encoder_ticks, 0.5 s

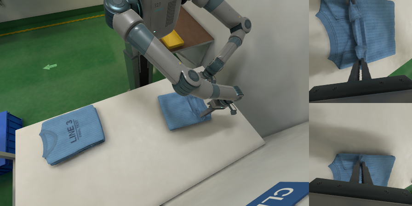R joints 73 -5 -109 54 85 -90 88, 602 -5 59, -17 -36 -92, -38 -83 40, 8. L joints 58 40 -94 116 71 -61 50, 412 82 61, -16 -36 -92, -39 -84 39, 8. Torso joints 855. Base. Camera 664 -541 921, -35 34 -87, 64 76 5
2878,1994,813,2667,3012,1026,3046,8,2704,2504,979,3366,2853,1355,2618,8,855,0,0,2048

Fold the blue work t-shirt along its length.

2858,1947,806,2579,3005,1024,3006,7,2694,2519,979,3341,2869,1378,2572,6,855,0,0,2048
